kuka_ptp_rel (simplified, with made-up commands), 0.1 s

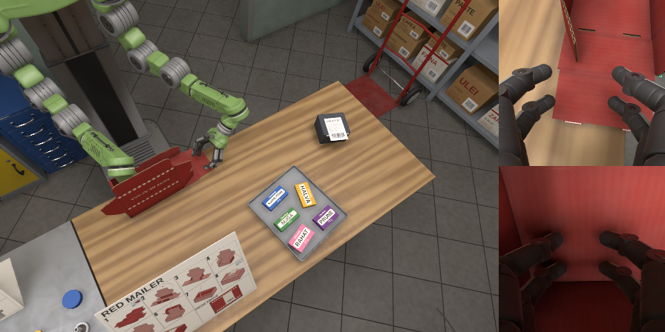R joints -16 37 40 27 48 -131 -29, 638 -39 867, 1 0 -100, -5 100 0, 35, tips 18 -26 146, 18 26 146, -18 27 146, -18 -26 146. L joints 22 31 50 15 94 -131 44, 632 234 905, 12 -71 -70, -99 -16 0, 60, tips 18 38 147, 18 -38 147, -18 -38 146, -18 38 147. Torso joints 623. Base. Camera 1222 31 2009, -37 28 -88, 53 84 4

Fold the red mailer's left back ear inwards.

R: PTP_REL {A1 -0.02, A2 -0.07, A3 0.09, A4 0.03, A5 0.02, A6 -0.05, A7 0.06}
R: GRIP(46.4)
L: PTP_REL {A1 -0.27, A2 0.22, A3 -0.96, A4 0.45, A5 -1.05, A6 2.00, A7 -0.42}
